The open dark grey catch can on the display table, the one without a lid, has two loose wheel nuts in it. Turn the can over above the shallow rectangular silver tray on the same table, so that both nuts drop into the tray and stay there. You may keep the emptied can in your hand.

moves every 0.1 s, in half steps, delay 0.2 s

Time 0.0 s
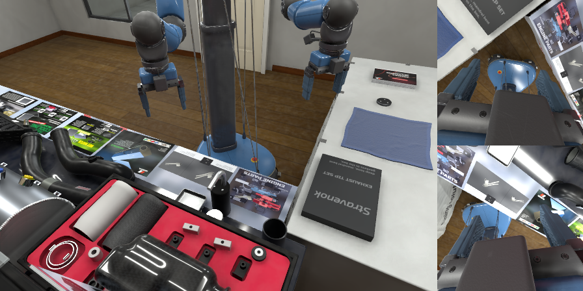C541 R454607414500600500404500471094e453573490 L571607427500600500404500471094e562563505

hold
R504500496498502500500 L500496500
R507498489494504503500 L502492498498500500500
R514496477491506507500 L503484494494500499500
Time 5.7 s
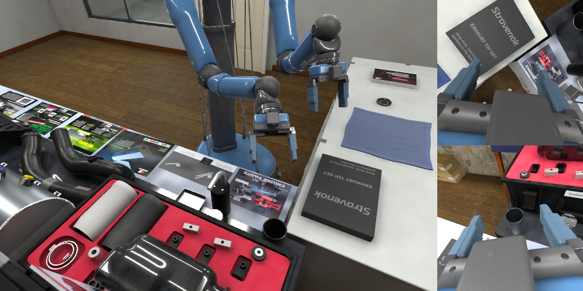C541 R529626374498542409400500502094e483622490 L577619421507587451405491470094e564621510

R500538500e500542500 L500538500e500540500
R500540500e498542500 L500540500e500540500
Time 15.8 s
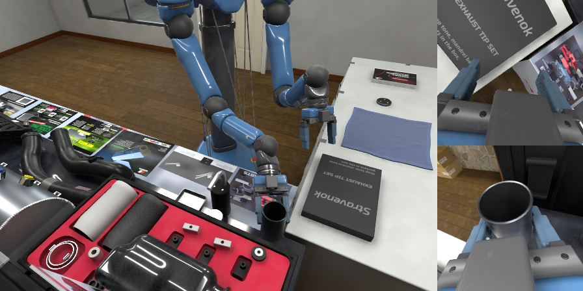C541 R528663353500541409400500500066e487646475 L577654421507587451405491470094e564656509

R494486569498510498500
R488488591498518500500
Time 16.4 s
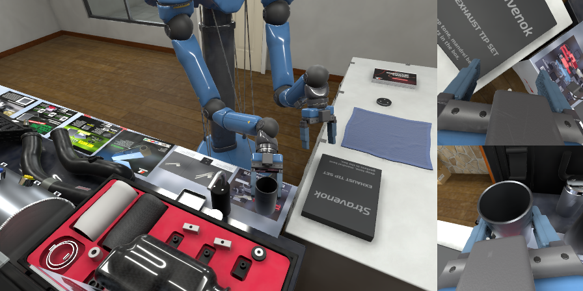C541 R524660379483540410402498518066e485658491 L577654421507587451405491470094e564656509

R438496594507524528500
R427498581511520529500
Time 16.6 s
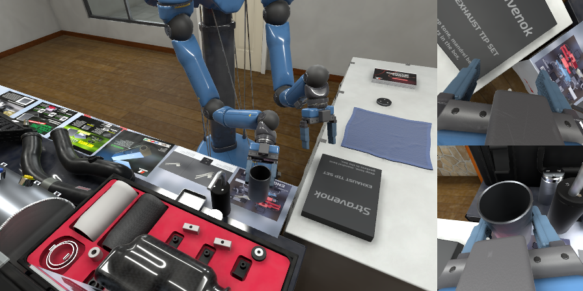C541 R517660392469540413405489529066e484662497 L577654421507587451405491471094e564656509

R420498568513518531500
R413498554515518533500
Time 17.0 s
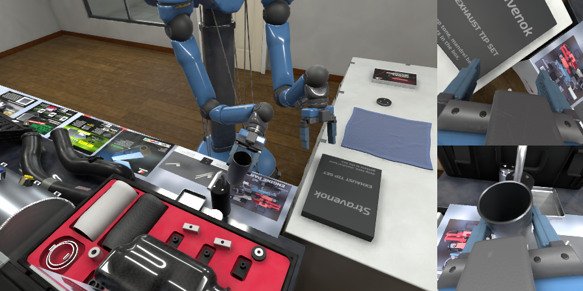C541 R499659406450539423415464538066e478666505 L577654421507587451405491471094e564656509

R395496518521516530500
R390496508523516528500
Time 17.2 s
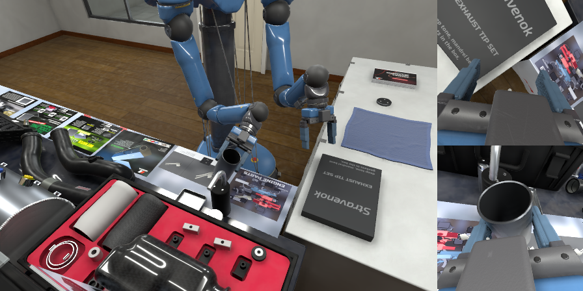C541 R491659408443539428419455539066e475667506 L577654421507587451405491470094e564656509

R389496498524514526500
R388498488526514526500
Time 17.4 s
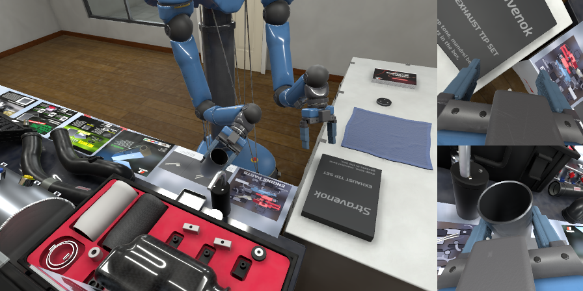C541 R476659409433539436429441539066e472668506 L577654421507587451405491471094e564656509

R390498482526514524500
R401498477524512520500
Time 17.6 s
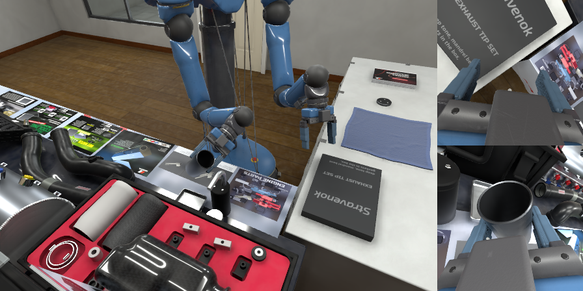C541 R467659408428538442435434536066e470668504 L577654421507587451405491471094e564656509

R418498477522510516500
R442498483515508511500
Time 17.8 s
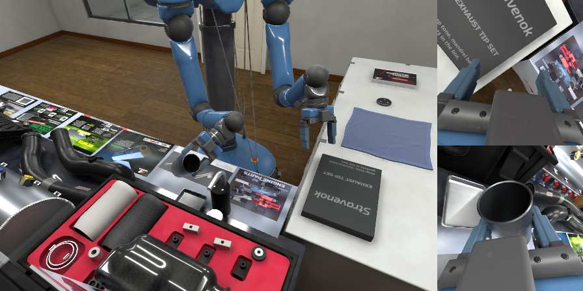C541 R456659405423538449441426533066e468668501 L577654421507587451405491471094e564656509

R465498489509506507500
R484498495504502504500
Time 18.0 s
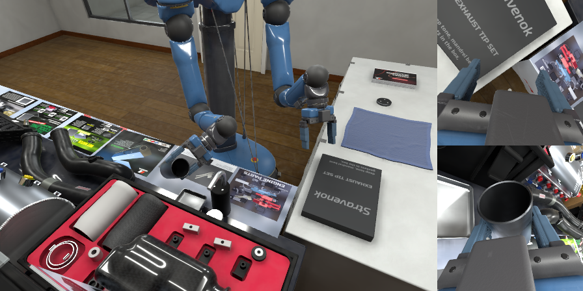C541 R449659403420538454446422530066e467667498 L577654421507587451405491470094e564656509

hold
hold
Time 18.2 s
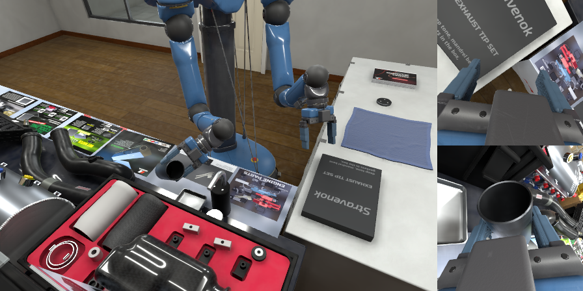C541 R446659402419538455447420529066e466666497 L577654421507587451405491470094e564656509

R502496500500500502500
hold
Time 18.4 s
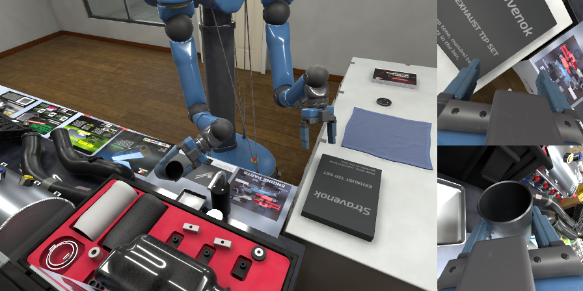C541 R446659402419538455447420529066e466667498 L577654421507587451405491470094e564656509

hold
R500502500504498504500
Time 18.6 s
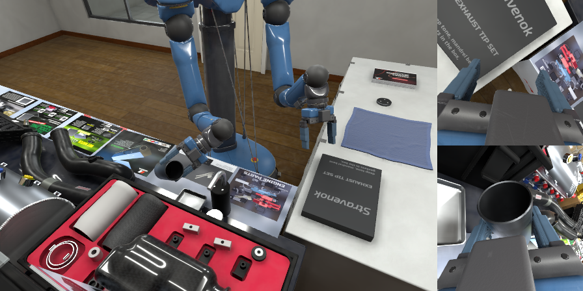C541 R447659402419537455447420528066e467666497 L577654421507587451405491470094e564656509

R498508500509494509500
R498514496516488517500
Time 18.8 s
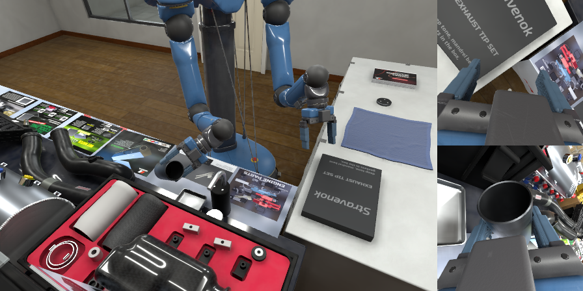C541 R447659402419537455448419527066e466666497 L577654421507587451405491470094e564656509

R497516494520484522500
R497516494522484524500
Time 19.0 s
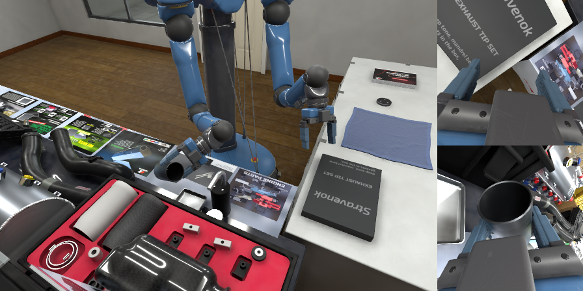C541 R446661401419535454452415520066e466667499 L577654421507587451405491470094e564656509

R499518494524484524500
R501516494524484526500
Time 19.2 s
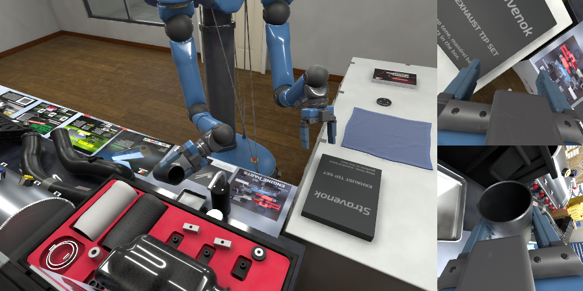C541 R446664400418531451461408507066e465668500 L577654421507587451405491470094e564656509

R503512492522484526500
R503512492522486526500
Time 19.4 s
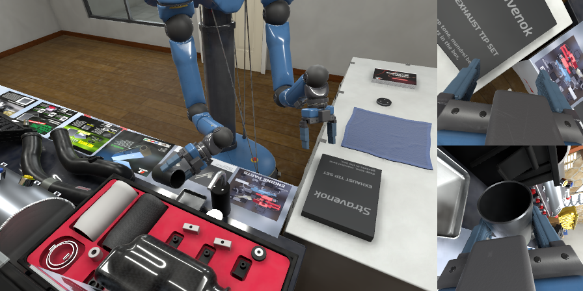C541 R446665400419529449467405499066e465668501 L577654421507587451405491470094e564656509

R503512492524486526500
R505510491524486526500
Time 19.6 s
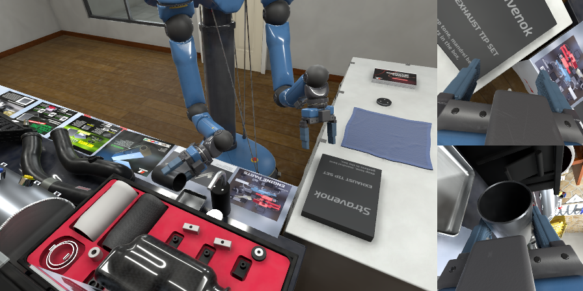C541 R446667399419525447477403489066e465669502 L577654421507587451405491470094e564656509

R507508491522488526500
R507506493520488524500
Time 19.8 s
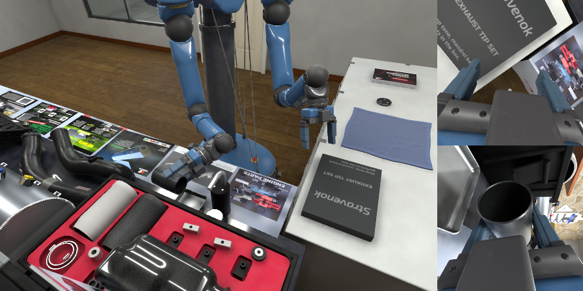C541 R447668398419522445488403479066e464669503 L577654421507587451405491470094e564656509

R505502493518490522500
R505502493516492519500
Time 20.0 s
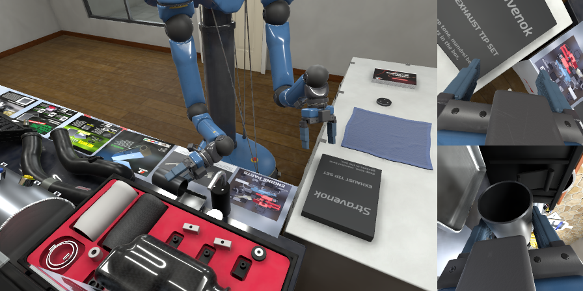C541 R448669396420519443500405469066e464669503 L577654421507587451405491470094e564656509

R506500495512494517500
R506498495511494515500
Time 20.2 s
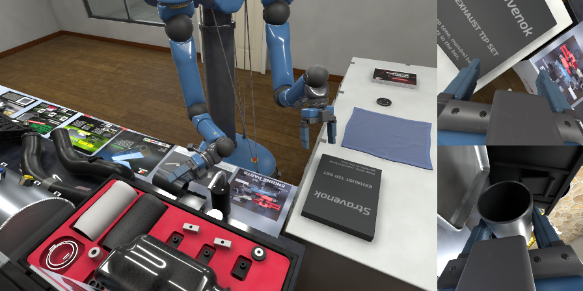C541 R448670396421517442506407465066e464669504 L577654421507587451405491470094e564656509

R506498497511494515500
R506496497511494515500
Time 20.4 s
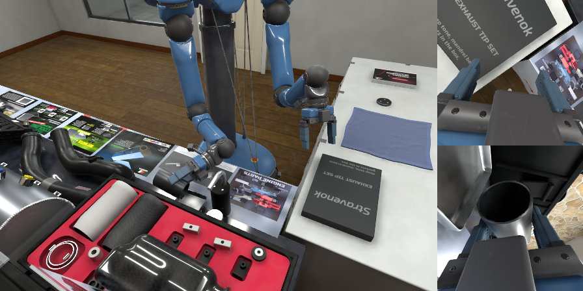C541 R449670395421515441512409461066e464669504 L577654421507587451405491470094e564656509

R506498495511494515500
R506496495511496515500
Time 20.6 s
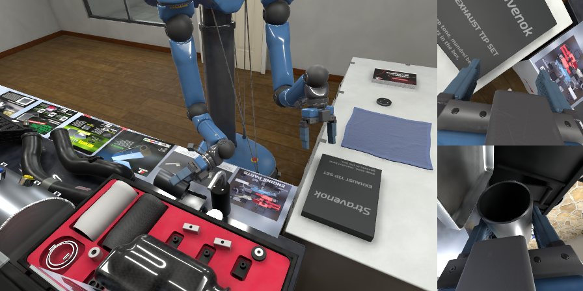C541 R450670395422513439520412456066e464669504 L577654421507587451405491470094e564656509

R506494497509496515500
R508494497509494515500
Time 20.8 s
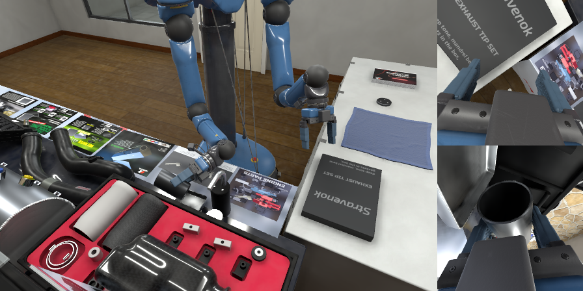C541 R450670394422512439524415453066e465669504 L577654421507587451405491470094e564656509

R508494497511494515500
R508494495514496517500
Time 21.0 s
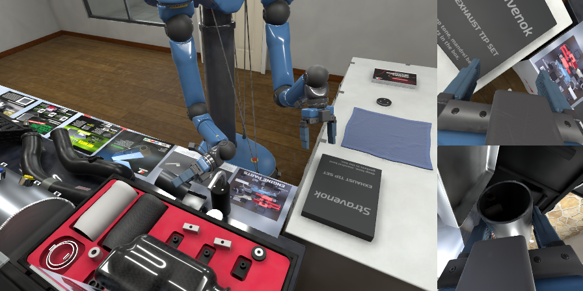C541 R451669394423509437530418451066e465669504 L577654421507587451405491470094e564656509

R510494495514496521500
R512494495516494525500
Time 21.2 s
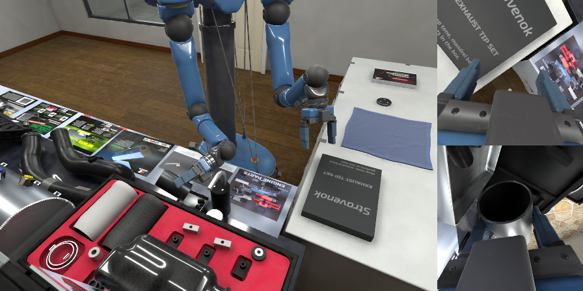C541 R452669393423508436536423447066e465669504 L577654421507587451405491470094e564656509

R514494495518492526500
R514494497516494525500
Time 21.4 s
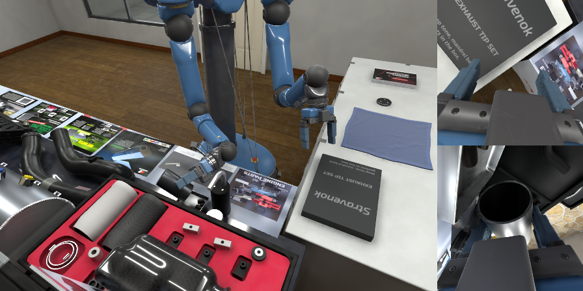C541 R453668393424505435544430444066e465669504 L577654421507587451405491470094e564656509

R510494499514496521500
R506496499509496515500
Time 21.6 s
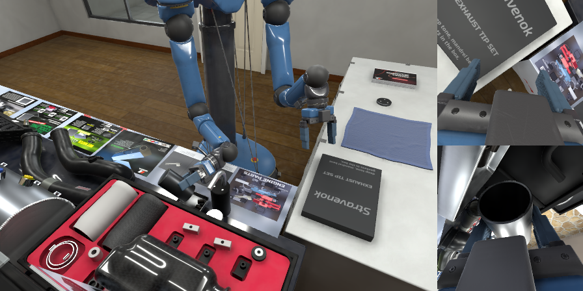C541 R455668392425502434552438440066e465669504 L577654421507587451405491470094e564656509

R504498500505498510500
hold
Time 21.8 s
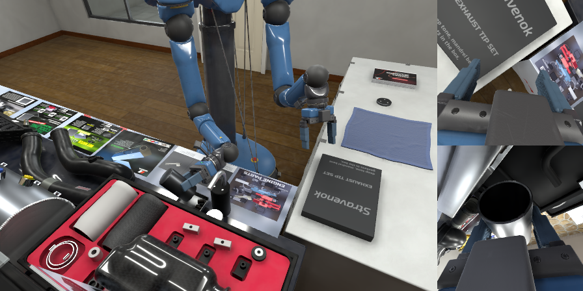C541 R455668392426500432557445439066e465669504 L577654421507587451405491470094e564656509

hold
hold
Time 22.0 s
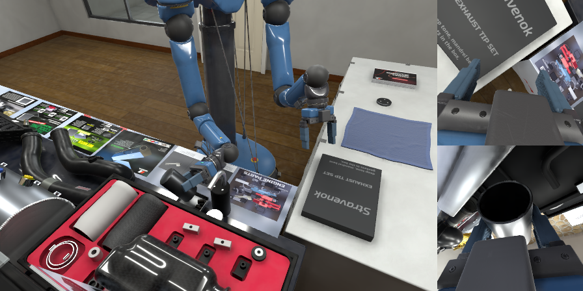C541 R456668392426500432557446438066e465669504 L577654421507587451405491470094e564656509

R500486500
R498472502
R495452507
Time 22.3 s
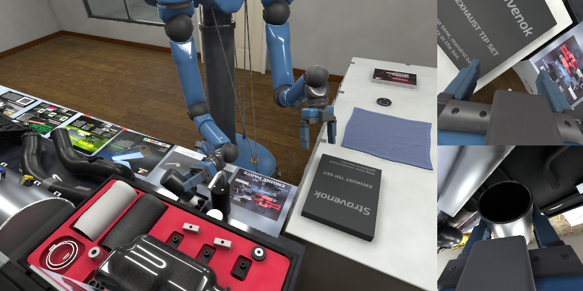C541 R456668392426500432557446438066e465669504 L577654421507587451405491470094e564656509

R491438511500498500500
R482430520
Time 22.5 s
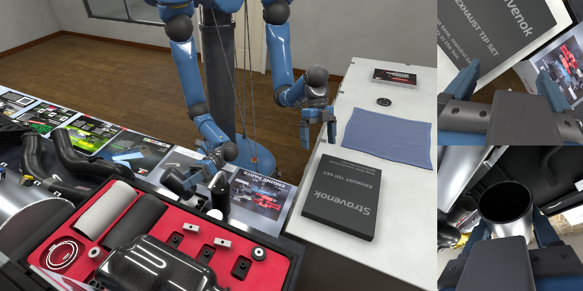C541 R455662392426500432557446438066e465669505 L577654421507587451405491470094e564656509

R472432527500498502500
R469446531498496502500
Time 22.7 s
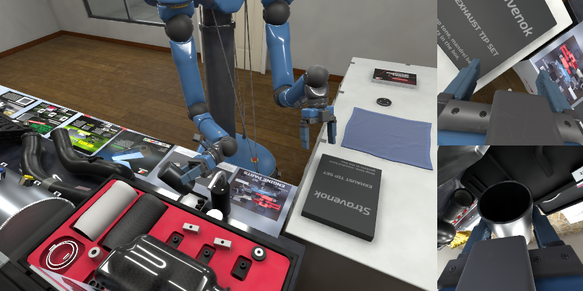C541 R453655394427500432557446439066e464670506 L577654421507587451405491470094e564656509

R469462533
R476474526
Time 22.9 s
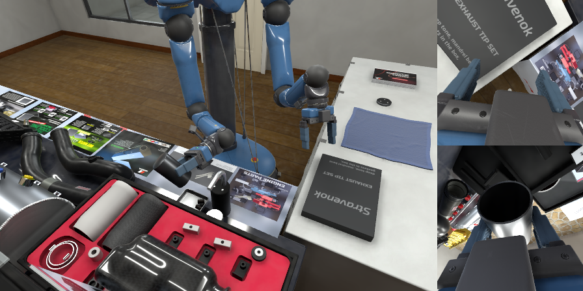C541 R451650397428500431558446439066e462671509 L577654421507587451405491470094e564656509

R485486515500498500500
R493494509
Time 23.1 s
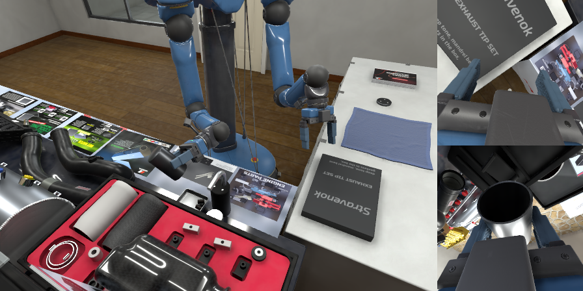C541 R447646401428500430559446440066e461672512 L577654421507587451405491471094e564656509

hold
hold
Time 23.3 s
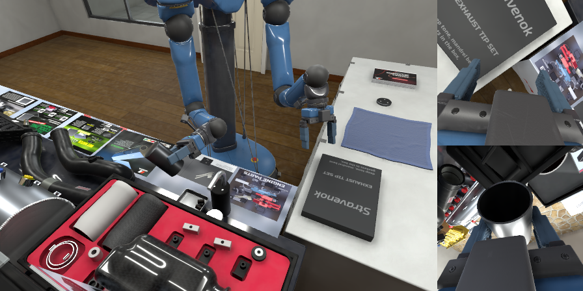C541 R446645401429500429559446440066e460672513 L577654421507587451405491470094e564656509

hold
hold
